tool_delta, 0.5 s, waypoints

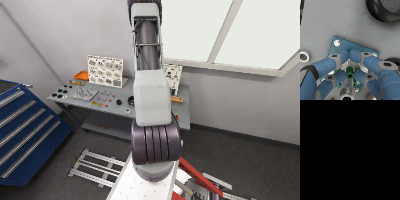R -35 633 587, 0 100 1, -13 -1 99, 0, tips 18 -8 146, 18 5 146, -18 12 146, -18 -14 146. Base. Camera 1518, 0 72 69, 100 0 0

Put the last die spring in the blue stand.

R495495512500500500500t500503499i500496499m500495499r500505498 B500500500
